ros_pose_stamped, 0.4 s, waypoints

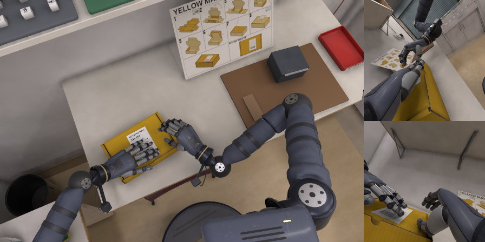R 477 -25 959, 69 48 -55, 63 -1 78, 36, tips 15 24 123, 21 76 126, 4 76 126, -13 76 122, -27 77 109. L 439 117 909, 5 -30 -95, -5 95 -30, 25, tips 55 -104 74, 27 -143 98, 11 -145 110, -17 -143 99, -40 -123 85. Base. Camera 173 81 1945, 31 -18 -94, -49 -87 0
right_pose: {position: {x: 0.4769, y: -0.0254, z: 0.9590}, orientation: {x: 0.544, y: 0.691, z: 0.455, w: 0.138}}
right_gripper: {position: 0.0364}
right_thumb: {thumb_x: 0.0149, thumb_y: 0.0244, thumb_z: 0.1234}
right_index: {index_x: 0.0208, index_y: 0.0758, index_z: 0.1256}
right_middle: {middle_x: 0.0042, middle_y: 0.0758, middle_z: 0.1255}
right_ring: {ring_x: -0.0126, ring_y: 0.0759, ring_z: 0.1217}
right_little: {little_x: -0.0272, little_y: 0.0766, little_z: 0.1094}
left_pose: {position: {x: 0.4391, y: 0.1166, z: 0.9088}, orientation: {x: -0.028, y: 0.988, z: -0.152, w: 0.023}}
left_gripper: {position: 0.0255}
left_thumb: {thumb_x: 0.0554, thumb_y: -0.1037, thumb_z: 0.0744}
left_index: {index_x: 0.0269, index_y: -0.1433, index_z: 0.0976}
left_middle: {middle_x: 0.0106, middle_y: -0.1450, middle_z: 0.1101}
left_ring: {ring_x: -0.0174, ring_y: -0.1434, ring_z: 0.0988}
left_little: {little_x: -0.0403, little_y: -0.1232, little_z: 0.0848}
base: {forward: 0.0000, left: 0.0000, turn_left: 0.000}

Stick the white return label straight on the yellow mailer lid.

right_pose: {position: {x: 0.5032, y: -0.0633, z: 1.0041}, orientation: {x: 0.544, y: 0.692, z: 0.454, w: 0.138}}
right_gripper: {position: 0.0684}
right_thumb: {thumb_x: 0.0143, thumb_y: 0.0012, thumb_z: 0.1232}
right_index: {index_x: 0.0207, index_y: 0.0806, index_z: 0.1255}
right_middle: {middle_x: 0.0043, middle_y: 0.0806, middle_z: 0.1254}
right_ring: {ring_x: -0.0126, ring_y: 0.0807, ring_z: 0.1215}
right_little: {little_x: -0.0273, little_y: 0.0826, little_z: 0.1094}
left_pose: {position: {x: 0.4357, y: 0.1916, z: 0.9511}, orientation: {x: -0.026, y: 0.988, z: -0.147, w: 0.023}}
left_gripper: {position: 0.0290}
left_thumb: {thumb_x: 0.0558, thumb_y: -0.1034, thumb_z: 0.0743}
left_index: {index_x: 0.0269, index_y: -0.1451, index_z: 0.0953}
left_middle: {middle_x: 0.0045, middle_y: -0.1530, middle_z: 0.1028}
left_ring: {ring_x: -0.0174, ring_y: -0.1444, ring_z: 0.0980}
left_little: {little_x: -0.0403, little_y: -0.1229, little_z: 0.0842}
